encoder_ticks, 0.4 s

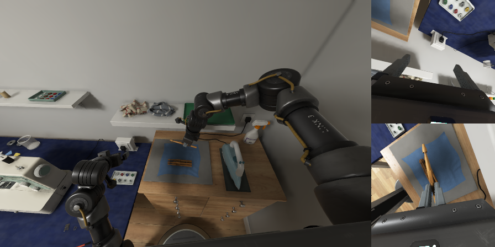R joints 94 13 -115 95 -52 -2 -74, 536 -44 1075, 10 23 -97, 92 -40 0, 10. L joints 1 -9 19 139 -31 -93 20, 467 309 1107, 69 15 -71, -21 98 1, 110. Torso joints 944. Base. Head -5 45. Camera 131 -7 1642, 70 -6 -71, -9 -100 0
3122,2192,743,3128,1457,2029,1202,10,2060,1950,2263,3628,1691,990,2279,110,944,0,0,2048,1991,2561

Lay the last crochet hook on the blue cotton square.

3025,2137,691,3000,1535,2044,1010,7,2060,1950,2263,3627,1691,991,2278,110,944,0,0,2048,1991,2561
